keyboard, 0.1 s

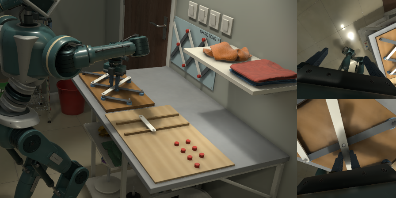R -125 809 1889, 0 100 0, 90 0 -43, 21. L -561 609 2118, 0 100 0, 96 0 -27, 110. Base. Camera 862, 3 42 91, 100 -7 0

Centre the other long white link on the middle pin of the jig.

R> f2 x21
